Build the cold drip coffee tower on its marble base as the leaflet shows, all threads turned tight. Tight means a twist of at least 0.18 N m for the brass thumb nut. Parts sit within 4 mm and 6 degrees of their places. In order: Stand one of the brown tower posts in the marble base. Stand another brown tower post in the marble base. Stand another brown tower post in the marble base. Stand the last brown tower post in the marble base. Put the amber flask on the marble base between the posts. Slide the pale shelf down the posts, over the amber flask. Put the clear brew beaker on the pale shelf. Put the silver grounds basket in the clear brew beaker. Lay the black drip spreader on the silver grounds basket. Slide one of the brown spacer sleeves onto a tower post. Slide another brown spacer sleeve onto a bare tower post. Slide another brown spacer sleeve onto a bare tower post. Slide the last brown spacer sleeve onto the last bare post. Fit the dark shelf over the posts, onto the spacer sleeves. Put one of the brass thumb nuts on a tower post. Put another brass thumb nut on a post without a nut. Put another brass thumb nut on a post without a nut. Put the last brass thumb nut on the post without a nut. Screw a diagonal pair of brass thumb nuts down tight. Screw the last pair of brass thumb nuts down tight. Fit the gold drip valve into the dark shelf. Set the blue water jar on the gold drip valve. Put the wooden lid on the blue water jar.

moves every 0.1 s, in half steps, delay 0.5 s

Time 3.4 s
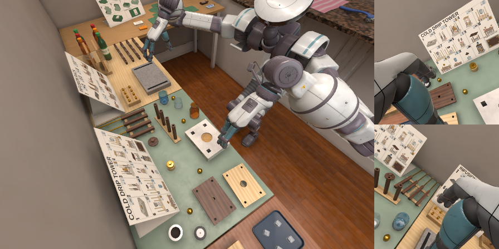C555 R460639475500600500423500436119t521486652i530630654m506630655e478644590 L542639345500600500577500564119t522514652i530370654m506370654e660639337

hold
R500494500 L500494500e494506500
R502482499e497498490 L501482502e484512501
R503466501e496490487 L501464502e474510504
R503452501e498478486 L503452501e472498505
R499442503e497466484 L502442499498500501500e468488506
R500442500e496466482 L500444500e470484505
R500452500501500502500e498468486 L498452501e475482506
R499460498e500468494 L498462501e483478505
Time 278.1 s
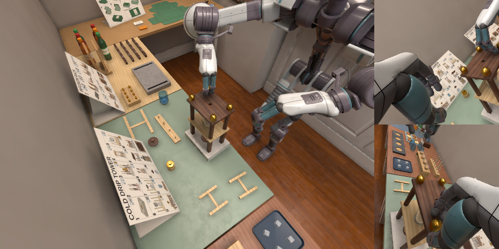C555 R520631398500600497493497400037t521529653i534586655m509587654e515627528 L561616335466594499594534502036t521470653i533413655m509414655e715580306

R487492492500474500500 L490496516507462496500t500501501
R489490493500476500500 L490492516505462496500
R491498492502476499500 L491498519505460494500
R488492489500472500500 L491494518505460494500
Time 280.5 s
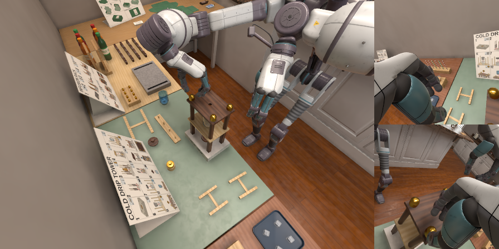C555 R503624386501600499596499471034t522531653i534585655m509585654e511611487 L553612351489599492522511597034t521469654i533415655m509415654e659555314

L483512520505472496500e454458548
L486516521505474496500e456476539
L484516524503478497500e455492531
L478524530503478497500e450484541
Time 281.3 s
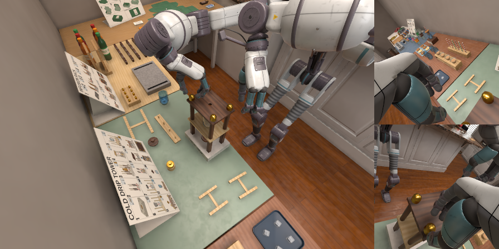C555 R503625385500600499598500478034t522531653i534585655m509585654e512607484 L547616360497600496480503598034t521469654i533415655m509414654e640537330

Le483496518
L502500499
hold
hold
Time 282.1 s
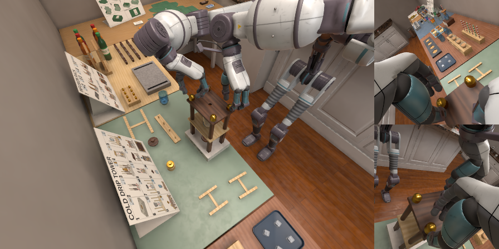C555 R503625385500600499598499478034t522531653i534585655m509585654e511607484 L539626371501600500455500589034t521469654i533415655m509414654e621536344

hold
hold
R498500501
hold
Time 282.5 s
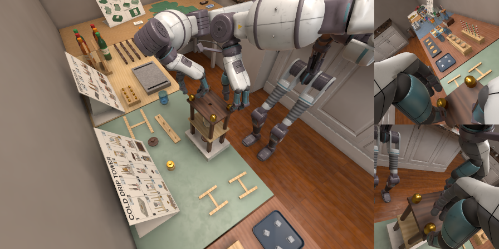C555 R502625385500600499598499478034t522531653i534585655m509585654e512607484 L539626371501600500455500589034t521469654i533415655m509414654e621536344

R498506501t500501500i500499500 L500506500t500499500i500501500m500501500
R500516500t500505499i500498499m499498499e497496505 L500516500
R502526499t500501500i500499500m499500500e497496509 L500526500
R500528500m500499500e497496511 L500530500
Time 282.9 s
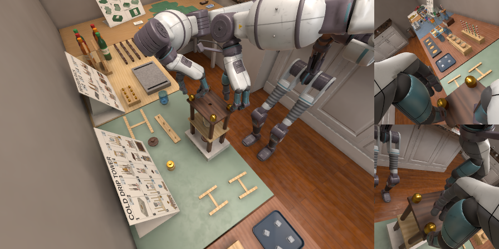C555 R502625385500600499598500478034t522531653i534585655m509585654e512607484 L539626371500600500455500589034t521469654i533415655m509414654e621536344

R500526500e499500509 L500526500
R500514500500500500500
hold
hold
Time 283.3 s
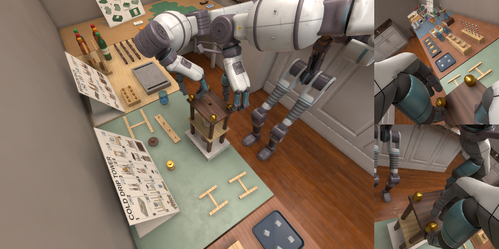C555 R502627385500600499598500478031t522533653i534584654m509584654e511607485 L539628371500600500455500589033t522469654i533416655m509415654e621537344

hold
hold
hold
hold
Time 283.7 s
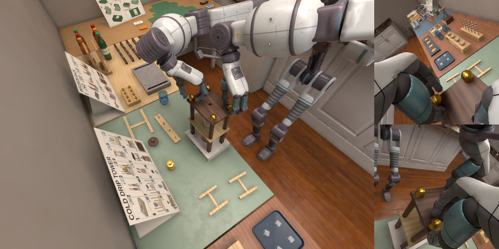C555 R502631385500600500598500478031t522532653i534584655m509584654e511607486 L539632371501600500455500589032t522468654i533416655m509415654e619539343

R502498499
hold
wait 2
R499500498500504500500t500501500i500499500m500499500 L500500500500502500500t500498500i500501500m500501500
R499500498500506500500t500505500i500495500m500496500 L500500500500506500500t500494500i500505500m500505500
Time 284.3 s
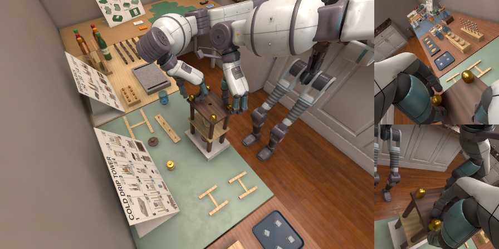C555 R502631385500600499598500478031t522532653i534584655m509584654e511607487 L539632371500600500455500589032t522468654i533416655m509415654e619539343

R500500500500508500500m500492500 L502500499500508500500m500508500
R501500502500508500500t500504500i500495500m500496500 L502498499500508500500t500494500i500505500m500505500
R500500500500508500500t500504500i500495500m500495500 L500498500502508499500t500498500i500505500m500505500
R500500500500514500500t500504500i500495500m500496500 L500500500500514500500t499500500i500505500m500504500
R500502500500548500500t500505498i499498499m500498499 L500502500500548500500t500489497i500504499m499506498e530490482
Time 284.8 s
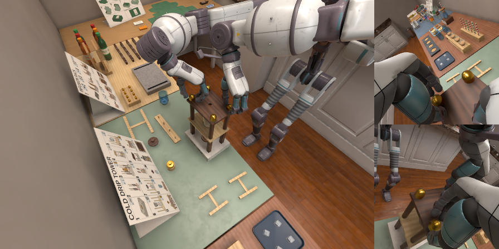C555 R503631385500600499597500477031t521532653i534584655m509584654e511607487 L539632371500600500455500589032t522468654i533416655m509416654e619539343

R501502502500584500500t502515495i499494497m499495497 L500500500501584502500t502476492i499508497m499509496
R501500504498606501500t503525491i498490496m499491495e492510616 L503498501501604502500t503470489i498510496m499510495e577492446
R503496501498608501500t504528490i498486496m499488495 L503496501501608502500t502475491
R502496499496604501500t504528490i498486495 L504496499501606502500t501475491i498511496m500512495e593510435
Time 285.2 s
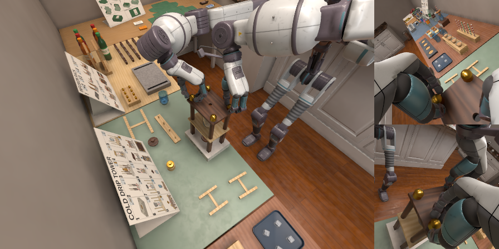C555 R503631385500600500596500472021t522537653i534578655m509578654e511607488 L540632371501600500460500592020t522463654i533422655m509422655e620539343

R502496499496600499500t504528490i497484495m499487495 L501496497501600502500
R502496499496596501500 L501496497503594501500t501476491e591528438
R503496501496590501500i497485495 L502496499503592501500t501477492m499511495
R503496501496588501500t505526490i498486495m500489495 L502496499503588503500e586538446
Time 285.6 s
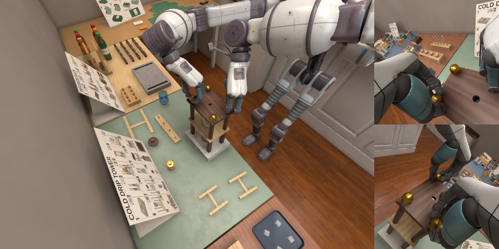C555 R502632385500600501572501431015t521540652i534577654m509575653e509609502 L539632371501600500507500600014t523459653i533424654m508425654e629538337

R502496499498586501500t504525491i498487495m500490495e500492506 L501496497503586503500t500478493i499510497m499510496e575528459
R502496499499584503500t504523492i498488496m500491496 L501496497503584501500m500510496e562522470
R502496499501578502500t504522493 L499496498503578501500
R500496500501572502500t504521493 L500496500504572501500t500479493e532538475
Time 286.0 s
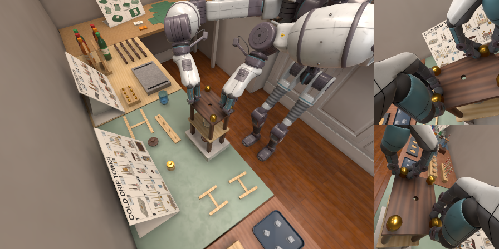C555 R502632385500600501510501401014t520541652i534576654m508574653e510607518 L539632371502600499569499572014t523459653i533425654m509425654e646541325

R499496498501568502500 L499496498504568501500t500480493i498509497m500510496
R501496497501568502500t503521493i498489496m500492497 L497496499503568501500t499481494i498508497m500509496e511574469
R502496499501568502500 L497496499503568501500t499482494e501604464
R502496499503570501500 L499498498504568499500
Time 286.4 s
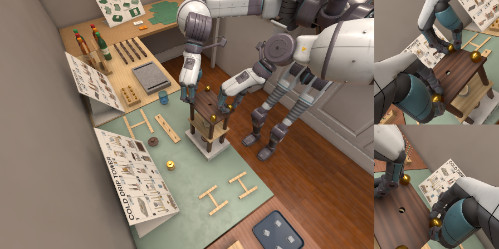C555 R503632385501600500453500412014t521541652i534576654m508574653e510605521 L540632371501600498598499520014t523459653i534425654m508425654e660547317

R501496497503570501500e500480427 L501498497504570499500
R501496497503576501500e500450427 L500498500502576499500
R500496500503580501500e504414425 L499498503502580499500
R500496500504588501500e511390421 L499496503501588497500
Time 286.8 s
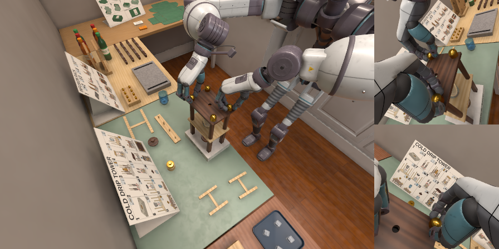C555 R502632385501600499417500444014t521541652i534576654m509574653e509603513 L539632371500600499596500472014t523459653i534425654m509425654e664556312

R500498500504598499500e520382412 L498498501501598497500
R500496500503588501500t504522493i497488496m499491496e525396419 L498496501501588497500
R498496501503552501500 L499496503501552497500
L499496503499518498500
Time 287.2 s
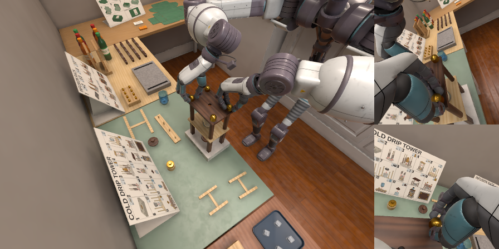C555 R503632385501600499401501489014t521541652i534576654m509574654e509599501 L540632370499600499572500430014t522459653i533425654m509424654e661573308

R501496504502504499500 L501496504
Lt499481493
R502496499
hold
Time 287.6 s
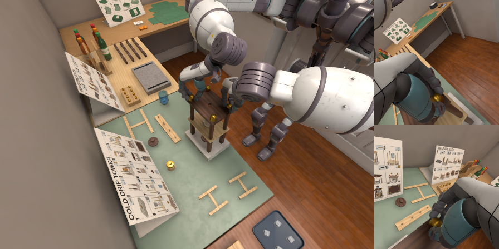C555 R503632385500600499413501549014t521541652i534576654m509574654e512578486 L539632370499600501518501402014t522459653i533424654m509424654e647582311

Lt500479493i499509497m499510496
R502494499 L503494501t500478493i499510497m499511496
R503492501 L503492501
Li498510497
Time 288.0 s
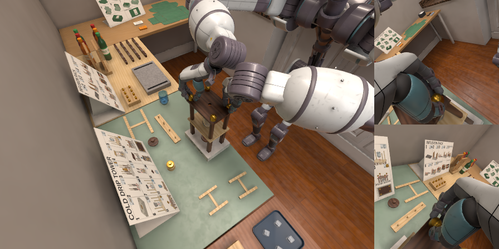C555 R503632385500600500417500556014t521541653i534576654m508574653e513576483 L539632371499600501510501401014t522459653i533424654m509424654e644583312

R503492501 Lt500479493
Lt500480493i498509497m500510496
Rt503521493i498487496 Lt499481494i498508497
Rt503520493i498488496m500492497 Lt499483495m500509497
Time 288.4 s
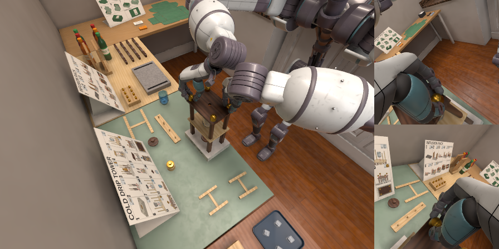C555 R503632385500600500417500556014t521541653i534576654m508574653e513576483 L539632371500600501510501401014t522459653i534425654m508424654e644583312

R502496499500498500500t501509497i499494498m500496498e503486501 L503496501500498500500t500492498i499504499m500504499
R502494499500494500500t500499500i499500500m500500499e504476505 L503496501500496500500t500499500i501500500m499500500
R502492499500468500500i500501500m500501500e507440529 L503496501500468500500t500500499i500499500m500499500
R501496502500430500500e504430566 L503496501499428498500i500499500
R501492504500406500500t500500499i500501500m500501500 L504492501500406500500t500500499i500499500m500499500
R504492507497406499500i500501500m500501500 L505490503501408502500t501501500i500499500m500499499
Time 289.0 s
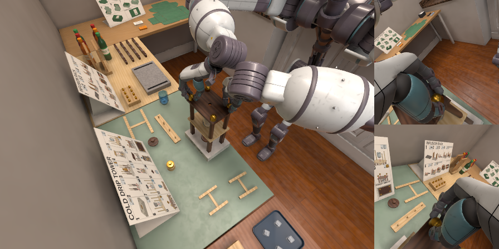C555 R503631385500600500417500556014t521541653i534577654m508574653e513576483 L539632371500600501511501401014t522459653i533425654m509424654e644582312

R502502506497414499500t500495500i500505500m500506500 L503500503501416502500t501505500i500495500m500496499e562448491
R496504501497422499500t500494501i500506500m500507501 L498502501501422502500t500506500i500493500m500494499
R496504499497426499500t500494501i500504500 L497502499501426502500i500495500m500495500
R498500501497430499500m501503500 L500498500501430502500e525430513
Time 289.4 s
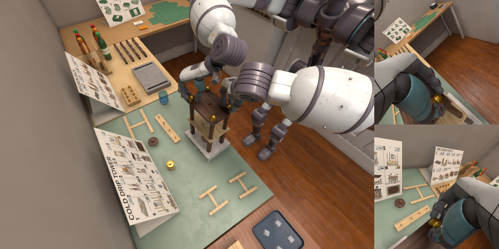C555 R502631384500600501407500536019t522538653i534579655m508576654e514566488 L539632370501600500533500406019t521462653i534423654m509422655e650580310

R501500504497432499500m501502500 L503498501499432503500
R501498504497432499500e500522561 L503498501499432503500
R499500503497430499500 L501500502499432503500e490486507
R496504501497430499500 L500502500498430501500i500499500e479512500
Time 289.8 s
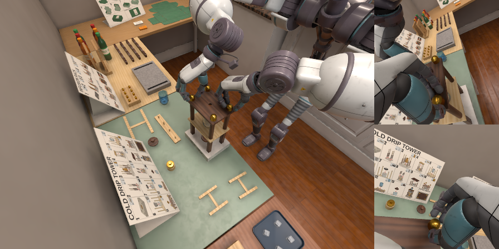C555 R503630385500600501403500476026t521535653i534583655m508581654e512568506 L540631371501600500580499440027t522466653i534419654m509418654e662569309

R496502499499428498500 L497502499498428501500
R497504499499426498500 L497502499498424501500
R498498501497424499500 L498498501498422501500e441466531
R499502503499422496500 L501498502497422499500
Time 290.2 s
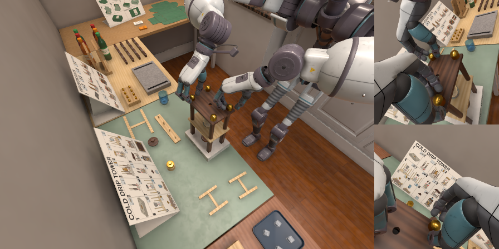C555 R503630385499600501425500434032t521532653i534584655m509584654e511572518 L540631371501600501599500484031t522468653i534416654m508416654e665557311

R498500501499422496500e490562480 L501500502497422499500e428460544
R497504499499422498500e487592460 L498502501497422499500
R499506498499414498500e488614435 L497504499497414499500
R497504499501406497500e493604412 L497500499497406499500
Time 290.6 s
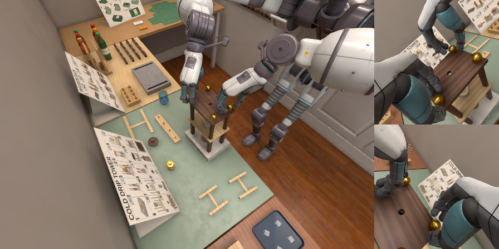C555 R503630385499600501465501406032t521532653i534584655m509584654e511577525 L540631370500600501594500533031t522468653i534416654m508416654e659557313

R500508500503396497500 L500504500499396496500
R500504500502388499500 L501500502499390496500e406472576
R501500497502384499500t500504500i500496500m500497500 L501502502499384496500t500498500i500503500m501503500e411454591
R502502499504382499500t500505500i500493500m500493500 L501500502497382497500t500495500i500506500m501506500e422462585
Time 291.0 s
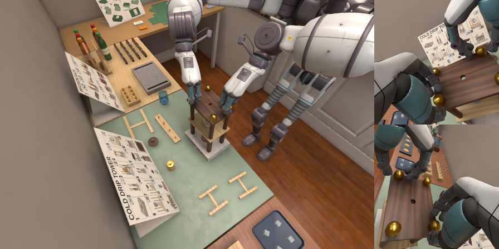C555 R503630385499600500518500402032t521532653i534584655m509584654e510589522 L540631371500600501564499577032t522468653i534416654m508416654e646550320

R502502499504408499500t500505500i500495500m500495500 L501500502497408497500t500491500i500509500m500509500
R501502497t500504500i500495500m500495500 Lt500497500i500505500m500504500
R501502497504492501500t500499500i500499500m499500500 L501500497499492496500t500498500i500505500m500504500
R503502501504506501500t500507498i499496499m500496499 L503500501499506498500t501492497i499504498m500504498
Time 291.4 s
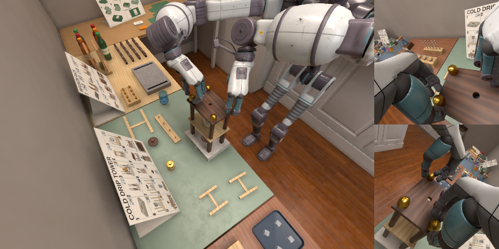C555 R503630385499600498577500436032t521532653i534584655m509584654e509603503 L540631371499600502500498600032t522468653i534415654m508416654e629546331

R501502504503530501500t502519494i499491497m499492496 L501500502500530500500t502479494i498509497m499509496
R499502503501570502500t502522493i498489496m500490496e489510577 L500502500500570500500t504469489i497513495m499513494
R499500503500602500500t503522493m499491496 L499500498500602500500t503471489i498514495
R501500504497616499500t503524492i498488496m499490496e492506626 L503500501500614500500t503471489i498516495m499514494e580490448
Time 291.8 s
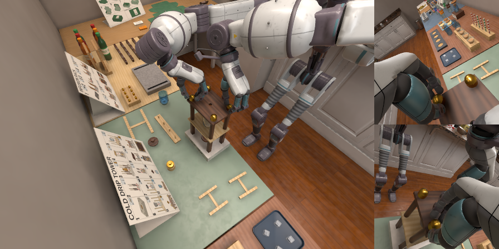C555 R503630385501600498600499491021t522537653i534578655m509578654e511601484 L539631371499600500443499582019t521462653i534423655m509423654e618542342

R503500501497612499500t504527490i498487495m499488495 L504500501500612500500
R502500499496606499500t504528490i498486495e501474611 L504500499501606502500e592506439
R501500497496598499500t504529490i498484495m500486495 L501500497501600502500t502473489
R500500500496592501500 L501500496501592504500t502474491i497514495m500512495e590526440
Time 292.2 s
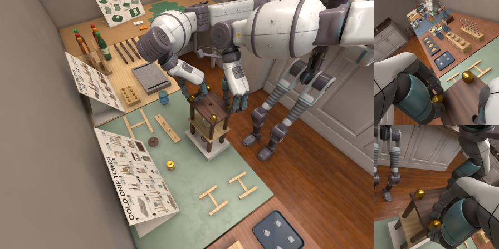C555 R503631385499600500595501470016t521539652i534576654m509576653e510602490 L539632371500600501463500593015t522460652i533423654m509425654e621542340

R502502499496586501500 L501500497503586501500t502475491
R500502500496584501500t505525491i497487495m499487494e506468538 L501500497503584501500t502477492i497513495m500511495e581536449
R500502500496582501500t504522492i497489496m499489495e504456520 L499502498503584501500t501478493i498513496m499510496
R500502500498582501500t504519494i497490497m499490496 L499500498503584503500t501479493i498512496
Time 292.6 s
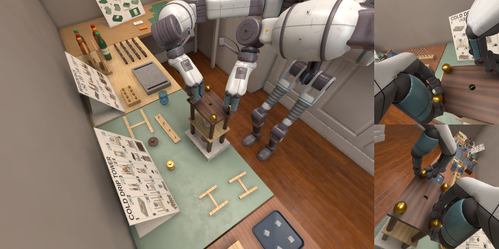C555 R503631385500600502548502412015t521540652i534576654m508576653e509601512 L540631371502600500537500593014t522459652i534424654m508425654e637541330

R502502499498580501500t504518494i498491497m499491496 L499500498503580503500e558542465
R499502498498576501500t504517495 L499500496503574501500t501480493m500509496
R499502498499570503500t504516495e497478465 L497500497503570501500
R498502501501568502500m500492497 L497500499503568501500
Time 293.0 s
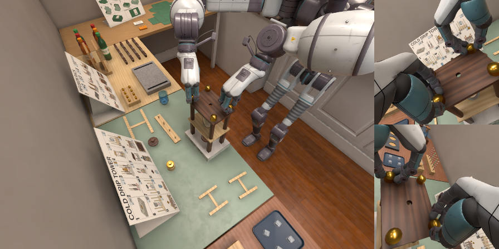C555 R503630385500600501489501401014t520541653i535575654m509576654e510594523 L540631371502600499584499555015t522460652i534424654m509425654e652547319

R500502500503568501500 L499500498503568501500t501478493
R501502497503570501500t503518494m500492496e498484434 L499500498503568501500
R501502497501570502500 L497500499504568499500e483570485
R499502498501574502500 L497502499504572499500
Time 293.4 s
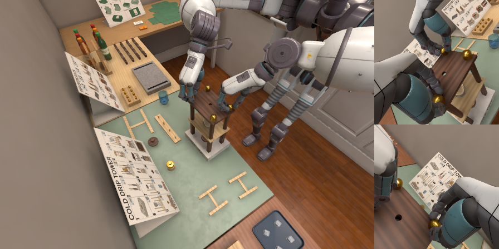C555 R503630385501600500439500421015t521540653i534575655m508575654e510588521 L540631371501600499600499503015t522460652i534423654m508425654e663554313

R498504501503578501500t503519494i498489496m500491496e504484419 L498502501502578499500
R499504498504582501500t503520493i498488496m500490496e511458408 L498500501502582499500t500479493
R501502497504592501500t503521493e522416405 L498502501501592497500
R502502499503600501500e534392401 L497502499501600497500
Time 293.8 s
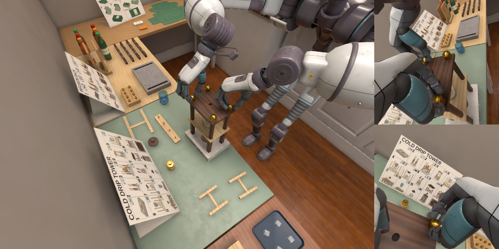C555 R503630385501600500409501458015t522540653i534575655m509575654e509585512 L540631371500600499590500457015t522460653i534424654m509425654e665563309

R498502501503576501500e530416428 L498500501501576497500t500480493
R498502501503538501500 L498500501501536497500
hold
Lt501480493
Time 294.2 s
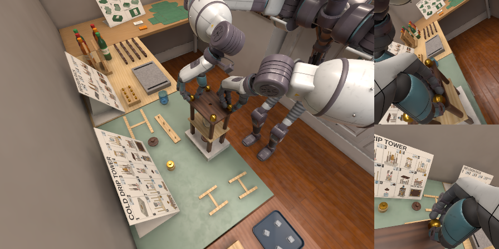C555 R503630385501600499400501509014t521540653i534575654m509575653e510581497 L540631371499600499557500418015t522460653i534424654m509425654e657576308

Rt504520494 L501500502
Rt503515496i497491497m499493497
Rt503514496
Rt503517495i498490497m499492497 L499504498
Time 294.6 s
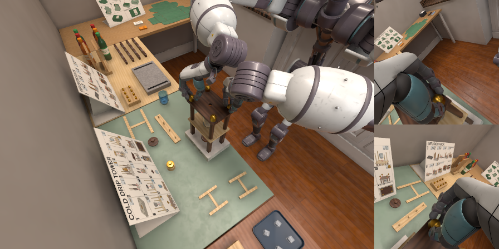C555 R503630385500600499417501555014t521540652i535575654m509575654e515566484 L540631370499600501511501401015t521460653i534424654m509425654e645582312

Rt504520494i498489496m500491497
Rt504521493i498488496m500491496 L498504501
Ri498487495m500490496 Lt501478493m500510496
Ri498487496 Lt501478492i498513496
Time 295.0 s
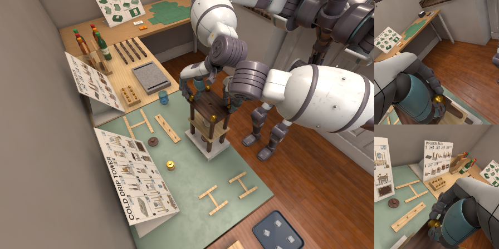C555 R503630385500600500417500556015t521540653i534575654m509575654e515566483 L540631371500600500511500401015t521460653i533424654m509425654e644582312

Rt503520494
R498502501500498500500t502513497i498492498m500494498 Lt500485495i499508497m500507497
R498502501500496500500t500503499i499498499m500499499e503488501 L499502498500498500500t500496499i500502499m500502499
R498500501500482500500t500500499i500501500m500501500e504478513 L499502498500482500500t500501500i500499500m500499500e504494499
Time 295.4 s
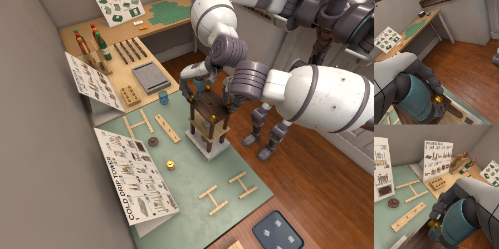C555 R503630385500600500417500556014t522540653i534575655m509575654e515566483 L540632371500600500511500401015t521460653i533424654m509425654e644582312

R500500500500448500500t500500499 L500502500500446500500
R500500500500416500500t500499500i500501500m500501500e490494581 L502502499500416500500i499499500m500499500e578468475
R501498504500406500500m500502500 L504498501501408502500t501500500i499499500
R501498504498412501500t499497500i500504499m500504500e490508593 L503494501501412504500t501503500i500496500m500497500
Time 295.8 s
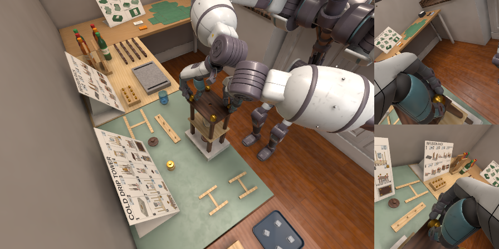C555 R503630385500600500417500555015t522540653i534575655m509575654e515566483 L540632371500600500511500401016t521461652i534424654m509425654e644582312

R499498503498418501500t499494500i500507499m500508500 L501494502501418504500t501507500i500493500m500492500
R498500501497424499500e494512582 L500498500501424502500m500492500e544432505
R498500501497428499500t500497500i499504500 L500502500501430502500t500503500i500497500m500495500
R498498501497430499500m500501501 L500498500501432502500m500499500
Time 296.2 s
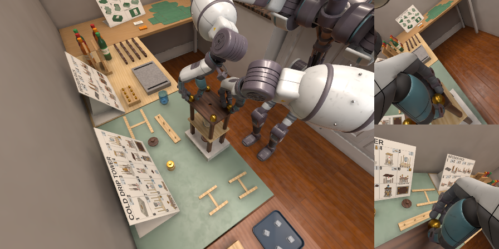C555 R503631385500600501402500519019t522537653i534578655m509576654e515563491 L539632370501600500549499413020t521462653i534422655m509423654e652579310

R499500503497432499500e498526566 L501498502499432503500i500501500m500501500
R498498501497432499500 L501498502499430503500e494462514
R498498501497432499500 L499498503499430503500e481498506
R498500501497430499500 L500502500498430501500
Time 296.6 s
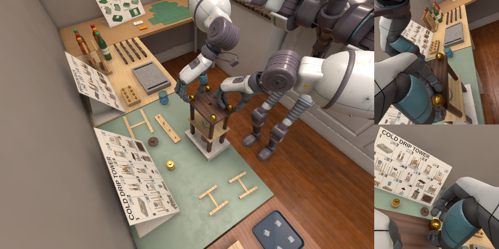C555 R503630385500600501407500464032t521532653i534584654m509584654e513565507 L540632370501600500587499451033t522469653i533415655m509415654e663568309

R497500499497428497500 L499502498498428501500
R497500499497426497500 L498498501498426501500
R498498501499426498500 L499498503498424501500
R498500501499424498500e491554490 L499498503497424499500e430466539
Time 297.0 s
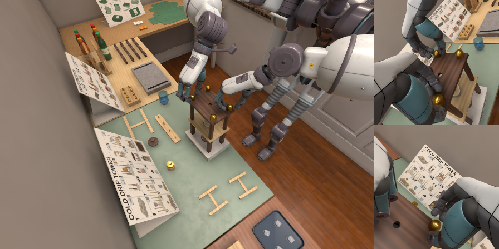C555 R503630385499600501433500425032t521532653i533585654m509584655e512568519 L540631371500600501600500496032t522468653i533416655m509416654e664557311

R499498498499424498500e486584477 L498500501497424499500
R499500498499422498500e486604456 L498500501497422499500e425468547
R497502499501414497500e488616430 L498502501497414499500e414472554
R497500499501404497500e494594408 L497498499497404499500
